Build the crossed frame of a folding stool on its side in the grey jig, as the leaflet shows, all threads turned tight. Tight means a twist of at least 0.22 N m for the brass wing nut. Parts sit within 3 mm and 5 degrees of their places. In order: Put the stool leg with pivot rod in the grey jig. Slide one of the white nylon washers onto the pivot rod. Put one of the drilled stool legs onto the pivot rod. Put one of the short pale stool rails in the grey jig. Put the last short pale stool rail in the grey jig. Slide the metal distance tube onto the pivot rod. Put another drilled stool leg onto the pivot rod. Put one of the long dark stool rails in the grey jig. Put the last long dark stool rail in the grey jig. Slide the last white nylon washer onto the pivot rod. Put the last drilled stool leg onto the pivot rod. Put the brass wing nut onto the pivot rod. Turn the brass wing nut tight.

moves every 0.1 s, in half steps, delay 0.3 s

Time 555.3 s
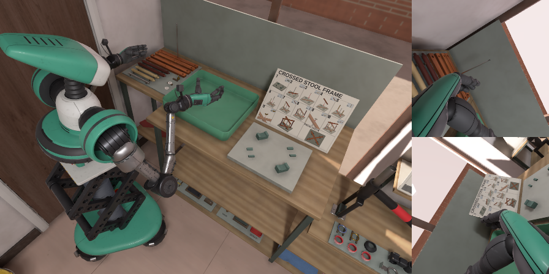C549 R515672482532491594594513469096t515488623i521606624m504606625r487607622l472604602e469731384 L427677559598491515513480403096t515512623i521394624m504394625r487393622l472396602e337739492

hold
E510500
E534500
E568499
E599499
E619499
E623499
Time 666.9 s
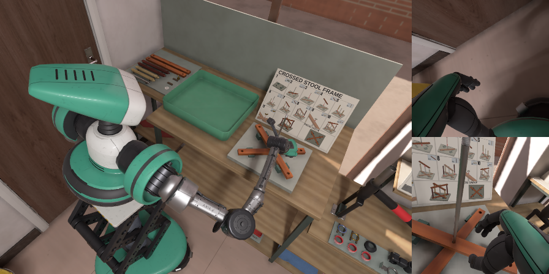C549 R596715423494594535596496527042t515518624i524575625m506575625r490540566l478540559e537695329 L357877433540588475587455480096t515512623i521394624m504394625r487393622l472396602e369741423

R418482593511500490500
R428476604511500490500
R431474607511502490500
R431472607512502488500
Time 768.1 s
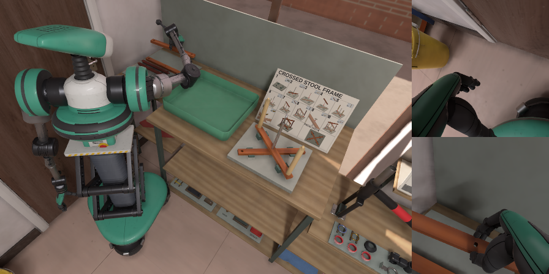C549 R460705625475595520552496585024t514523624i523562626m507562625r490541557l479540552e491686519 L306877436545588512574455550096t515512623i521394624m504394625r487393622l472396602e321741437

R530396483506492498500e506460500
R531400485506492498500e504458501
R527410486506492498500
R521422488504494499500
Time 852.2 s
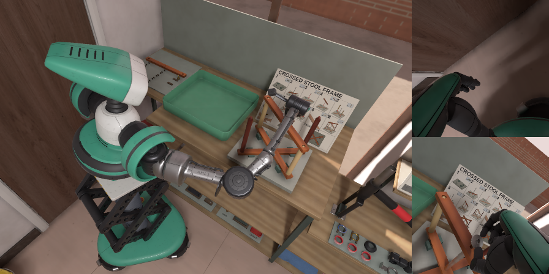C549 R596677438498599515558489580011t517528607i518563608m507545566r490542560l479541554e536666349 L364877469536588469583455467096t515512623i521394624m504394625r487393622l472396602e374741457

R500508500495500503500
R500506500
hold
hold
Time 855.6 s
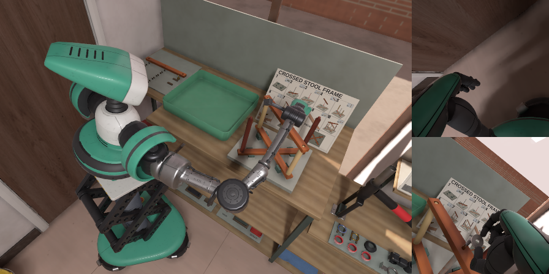C549 R598674436514593533554464576011t517528606i518564608m507545565r490542559l478541553e531668339 L364877469536588469583455467096t515512623i521394624m504394625r487393622l472396602e375741458

R499508504
R503510505
R502506507
R502504507
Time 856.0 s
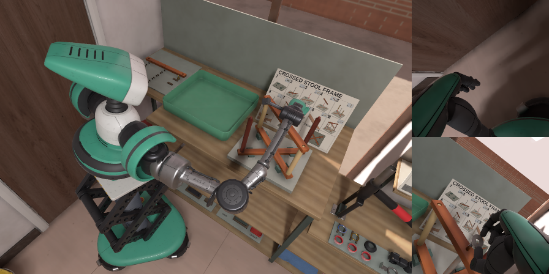C549 R596674436513593534554465576011t517528606i518564608m507545565r490542559l478541553e531668338 L364877469536588469583455467096t515512623i521394624m504394625r487393622l472396602e375741458

R501502504
R501500502
R502500501498500501500
R504500501495500505500
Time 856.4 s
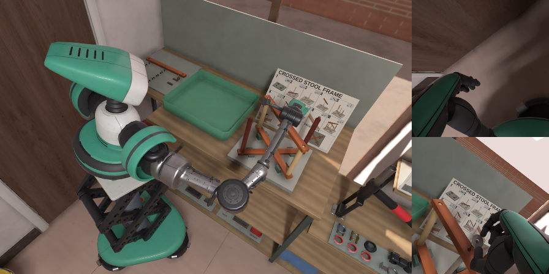C549 R596676438513593534554465576011t517528606i518564608m507545565r490542559l478541553e531669339 L364877469536588469583455467096t515512623i521394624m504394625r487393622l472396602e375741458

R502500501492500506500
R502500501492500506500
R499502502487500509500
R499504502482500512500
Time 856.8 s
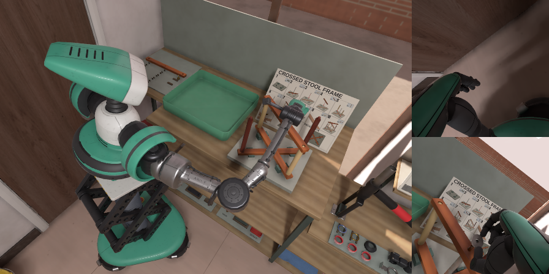C549 R597676438512594533555466577011t517528606i518564608m507545565r490542559l478541553e532668340 L364877469536588469583455467096t515512623i521394624m504394625r487393622l472396602e375741458

R499506504479500515500
R499510502479500517500
R499510502480500513500e511484534
R499510502483500510500
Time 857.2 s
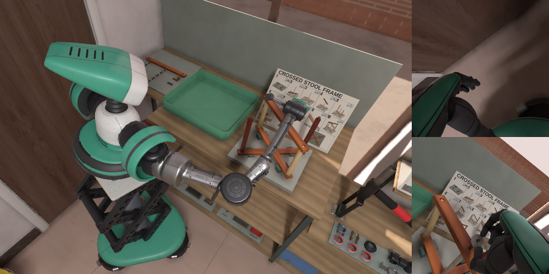C549 R597677438505597524557478579011t517528606i518564608m507545565r490542559l478541553e534667345 L364877469536588469583455467096t515512623i521394624m504394625r487393622l472396602e375741458

R499508502490500508500
R500510500495500505500i500495498r500501499
hold
R500504500i501495498m500500499
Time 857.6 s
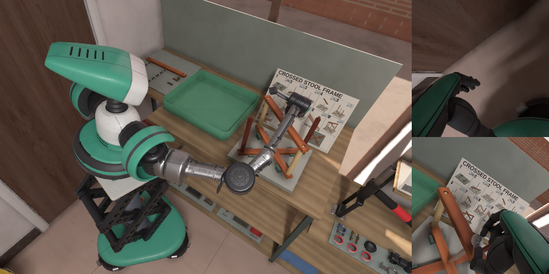C549 R596679438495599510558495581011t517528606i518564608m507545565r490542559l478541553e537665353 L364877469536588469583455467096t515512623i521394624m504394625r487393622l472396602e374741457

Rt499503499i501494498r499500499l500501499
Ri501493497m500500498r499501498
Rt500505498l500501499
R500506500499500502500
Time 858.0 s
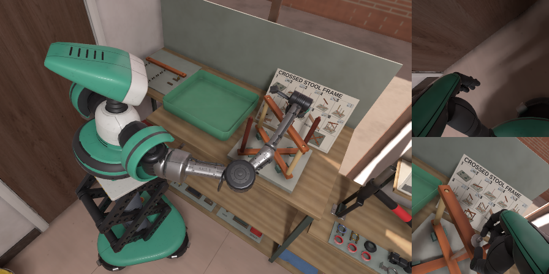C549 R596680437493599507558498581011t517528606i518564608m507545565r490542558l478541553e537664354 L364877469536588469583455467096t515512623i521394624m504394625r487393622l472396602e374741457

R500504500l500500499
R500504500499498504500
R500506500
R500508500499500504500
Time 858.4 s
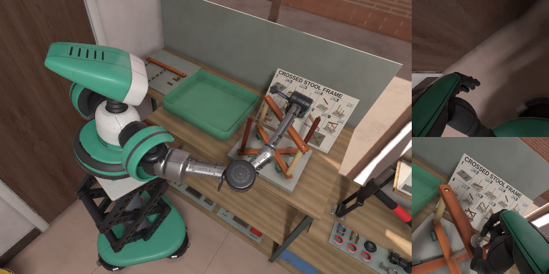C549 R596681437492599507558499581011t517528607i518564608m507545563r490543556l478542552e537664354 L364877469536588469583455467096t515512623i521394624m504394625r487393622l472396602e374741457

R501508498499502504500
R500506500497500503500
R500506500497500503500
R502506501499500504500
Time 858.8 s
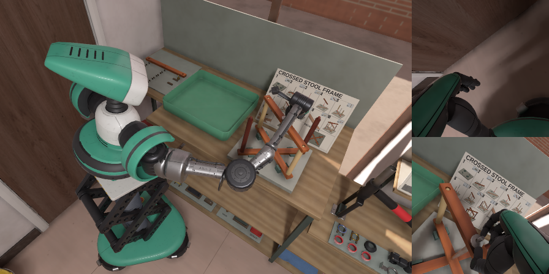C549 R596682437490599506558501582011t517528607i518564608m507545563r490543556l478542551e537665355 L364877469536588469583455467096t515512623i521394624m504394625r487393622l472396602e374741457

R502506501499500504500
R500504500
hold
hold
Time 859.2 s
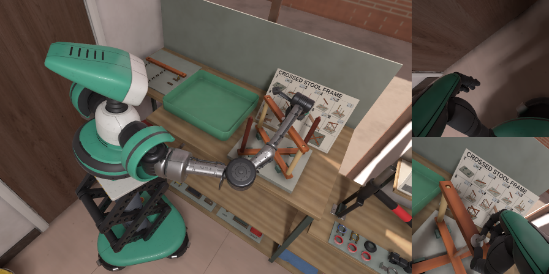C549 R596683437487599505558504581011t517528607i518564608m507545563r490543556l478542551e538665356 L364877469536588469583455467096t515512623i521394624m504394625r487393622l472396602e374741457

hold
Rt500503499i501496499
Rt500500499i500499500
Rt500499500i500501500
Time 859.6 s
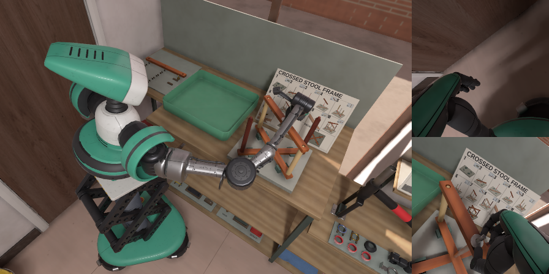C549 R596684437486599505558504581011t517528607i518564607m507545563r490543556l478542551e538665357 L364877469536588469583455467096t515512623i521394624m504394625r487393622l472396602e374741457

Rt500498500i500502500
Rt500497500i500503500
Rt499496501i499504500
Rt499493501i499507500m500499504r500498503l501499503
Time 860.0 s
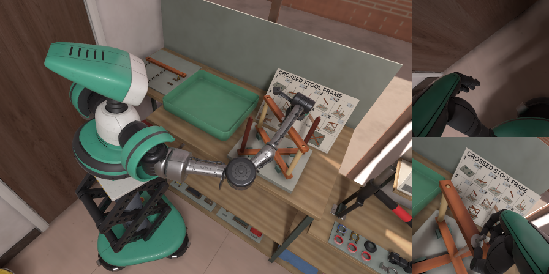C549 R596684437486599505558504581011t517528607i518564607m507545563r490543556l478542551e538665357 L364877469536588469583455467096t515512623i521394624m504394625r487393622l472396602e374741457

Rt499493500i499507500m500499507r500499503
Ri499506500m500499507r500498507l501498506
Ri500501501m500500506l500499504
R500486500i500499500m500500504r500500504l500500503
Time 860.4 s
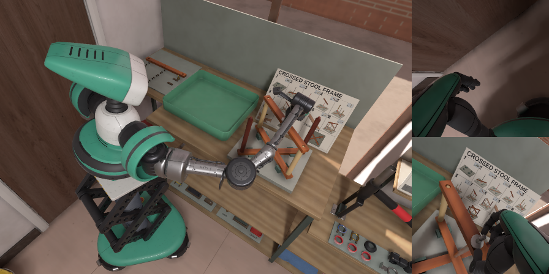C549 R596684437486599504558504581018t516523607i517570607m507544565r490542558l478541552e538665357 L364877469536588469583455467096t515512623i521394624m504394625r487393622l472396602e374741457

R501462498r500500502l500500502
R498438501500502500500t500502500i500499500m500500502r500500502
R496422507502504499500
R490432530510514492500t500503500l501500501
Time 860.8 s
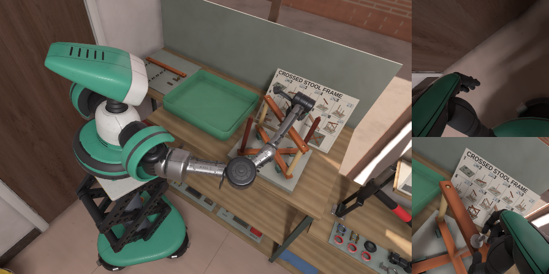C549 R597682437486599504558505581023t516519606i517572608m507543573r490541563l478540557e538665357 L364877469536588469583455467096t515512623i521394624m504394625r487393622l472396602e374741457

R483464564523528485500r500499501e497496487
R474492588530538479500l501500501
R471508600533540478500
R470514604535542476500
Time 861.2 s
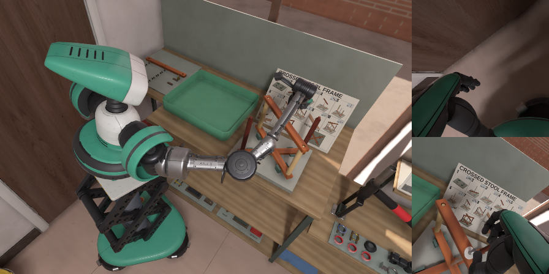C549 R595668442491599511564498577021t516522606i517571608m507543574r490541565l478539559e538660361 L364877469536588469583455467096t515512623i521394624m504394625r487393622l472396602e374741457

R467516605535542476500
R468516603535540478500
R469516597535538478500
R474512588530536479500e507512572
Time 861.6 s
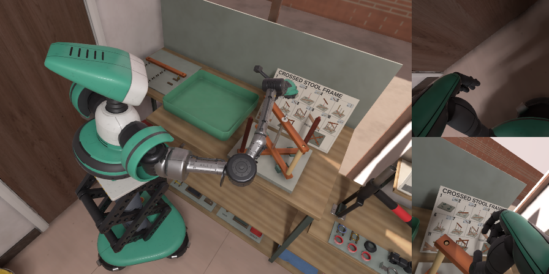C549 R590670464514593534581470550020t516522607i517571608m507543574r490540566l479539559e538663359 L364877469536588469583455467096t515512623i521394624m504394625r487393622l472396602e374741457

R477510577526530482500
R483508562521524485500
R486508546517520490500
R492504529512514493500
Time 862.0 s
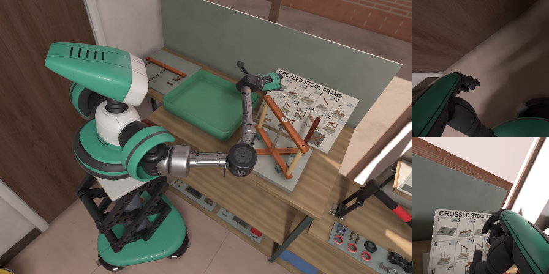C549 R585672484538579547584449518020t516522606i517571608m507543574r490540566l479539559e540666371 L364877469536588469583455467096t515512623i521394624m504394625r487393622l472396602e374741457

R497502512
R499500502
hold
hold
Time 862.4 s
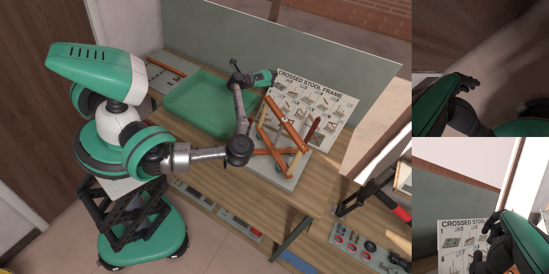C549 R583673493549571551582442502020t516522607i517571608m507543574r490540566l479539559e540669383 L364877469536588469583455467096t515512623i521394624m504394625r487393622l472396602e373741457

Rt501499501i500501502
Rt501495508i500508510m499501511
Rt501483516i501521517m498511532
Rt501473516i504529514m499540547
Rt498471508i507524506m500559538
Rt499482501i506510500m501545519
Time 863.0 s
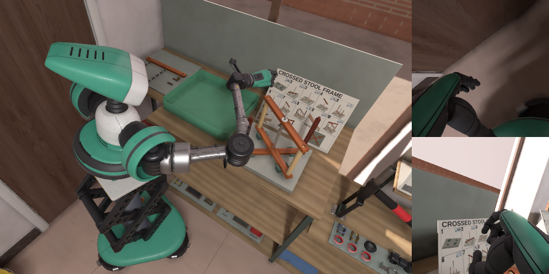C549 R583673493549571551581442502022t517521609i516574611m506543576r490540566l479539559e539669384 L364877469536588469583455467096t515512623i521394624m504394625r487393622l472396602e373741457

Rt498493499i504504499m501529503
Rt499497499
hold
hold
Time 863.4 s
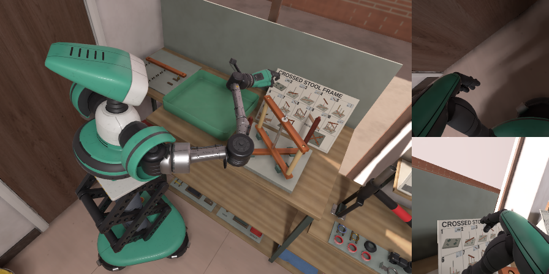C549 R583673493549571550581442502094t516491624i522603625m505595626r490540566l479539559e539669384 L364877469536588469583455467096t515512623i521394624m504394625r487393622l472396602e373741457

hold
B501501503
B502504512
B504508524
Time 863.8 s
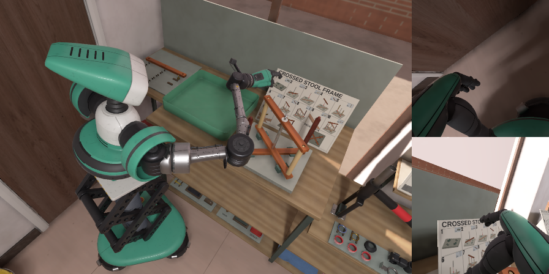C549 R583673493549571550581442502096t515488623i524606624m506606625r490540566l479539559e539669384 L364877469536588469583455467096t515512623i521394624m504394625r487393622l472396602e373741457

B506512536
B508516546
B509519555
B509522563
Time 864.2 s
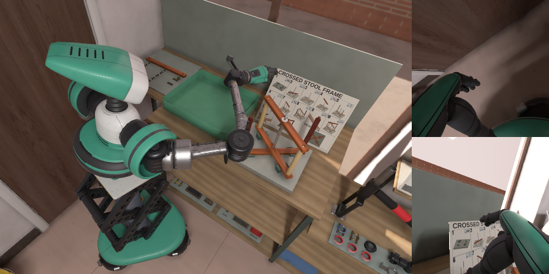C549 R579673500547571552581442505096t515488623i524606624m506606625r490540566l479539559e540669390 L362877469537588471584455470096t515512623i521394624m504394625r487393622l472396602e371741457

B510524570
B511526575
B512527578
B512527580
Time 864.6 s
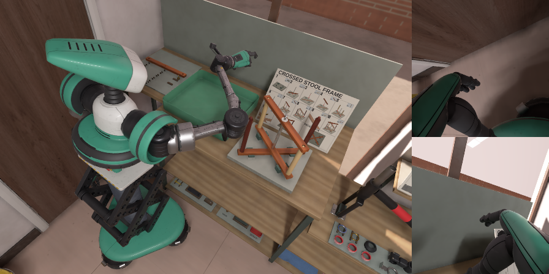C549 R560673533538571559580442518096t515488623i524606624m506606625r490540566l479539559e538669417 L350877467541588477588455484096t515512623i521394624m504394625r487393622l472396602e361741457

B512527579
B511526577
B511525573
B510523567
